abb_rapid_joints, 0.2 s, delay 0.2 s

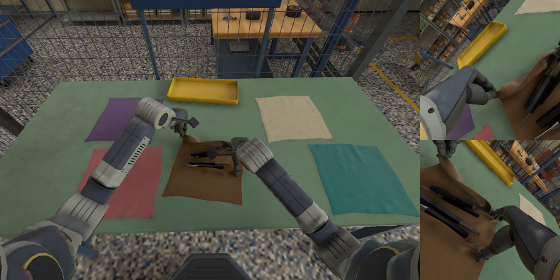R joints 40 26 -75 106 1 -82 41, 476 -93 864, 2 0 -100, 100 0 2, 96, tips 15 -13 123, 21 106 124, 3 105 125, -13 107 122, -28 104 102. L joints 27 41 -54 89 23 -76 18, 571 104 907, 2 -1 -100, -97 26 -2, 0, tips 14 -41 125, 21 -51 126, 3 -49 125, -13 -47 122, -28 -49 110. Torso joints 599. Base. Head 0 52. Camera 108 0 1453, 61 0 -79, 0 -100 0
T_ROB_R: MoveAbsJ [39.9,26.0,-75.5,105.8,1.1,-81.8,41.3], vmax, fine, tool0;
T_ROB_R: g_MoveTo 96.0;
T_ROB_R: Set_thumb [15.3,-12.9,122.8];
T_ROB_R: Set_index [21.3,105.6,124.3];
T_ROB_R: Set_middle [3.4,105.3,125.0];
T_ROB_R: Set_ring [-12.7,107.2,121.8];
T_ROB_R: Set_little [-27.9,104.2,102.3];
T_ROB_L: MoveAbsJ [27.2,41.0,-54.4,89.4,23.1,-75.6,18.2], vmax, fine, tool0;
T_ROB_L: g_MoveTo 0.0;
T_ROB_L: Set_thumb [14.2,-40.8,124.6];
T_ROB_L: Set_index [20.6,-51.4,125.9];
T_ROB_L: Set_middle [3.5,-49.0,124.7];
T_ROB_L: Set_ring [-12.5,-47.2,121.6];
T_ROB_L: Set_little [-27.7,-49.4,109.5];
Set_torso [599.1];
Set_base [0.0,0.0,0.0];
Set_head [-0.1,52.1];

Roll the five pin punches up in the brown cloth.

T_ROB_R: MoveAbsJ [39.0,27.0,-74.4,104.4,2.2,-81.4,41.3], vmax, fine, tool0;
T_ROB_R: Set_thumb [14.8,-13.0,122.7];
T_ROB_R: Set_index [21.2,108.2,123.7];
T_ROB_R: Set_middle [3.6,106.4,125.2];
T_ROB_R: Set_ring [-12.6,107.2,121.9];
T_ROB_R: Set_little [-27.7,104.2,101.9];
T_ROB_L: MoveAbsJ [27.2,41.1,-54.3,89.3,23.1,-75.6,18.2], vmax, fine, tool0;
T_ROB_L: Set_thumb [19.0,-72.9,108.4];
T_ROB_L: Set_index [19.2,-32.0,116.9];
T_ROB_L: Set_middle [4.6,-41.5,120.8];
T_ROB_L: Set_ring [-12.5,-47.1,121.6];
T_ROB_L: Set_little [-27.6,-49.4,109.5];
Set_base [0.1,0.1,0.0];
